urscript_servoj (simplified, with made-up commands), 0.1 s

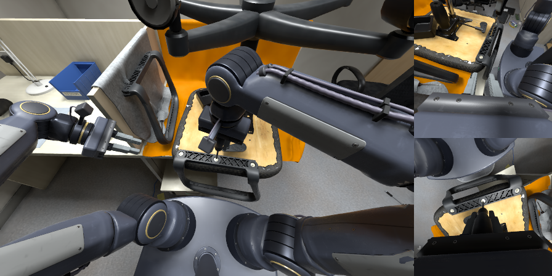R joints -70 10 -13 97 -12 86 -109, 268 9 230, 10 3 -99, 23 97 6, 27. L joints -10 -26 -38 115 15 87 78, 244 276 190, 20 -74 -65, -97 -26 0, 26. Torso joints 318. Base. Head 9 54. Camera 42 12 572, 57 9 -81, 15 -99 0
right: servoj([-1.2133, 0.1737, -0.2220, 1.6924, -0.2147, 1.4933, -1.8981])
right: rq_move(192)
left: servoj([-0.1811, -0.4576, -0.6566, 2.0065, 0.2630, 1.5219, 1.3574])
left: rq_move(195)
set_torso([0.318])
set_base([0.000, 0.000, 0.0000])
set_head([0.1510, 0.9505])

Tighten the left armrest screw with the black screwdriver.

right: servoj([-1.2464, 0.1796, -0.2511, 1.6972, -0.2199, 1.4857, -1.3768])
right: rq_move(255)
set_head([0.1495, 0.9506])
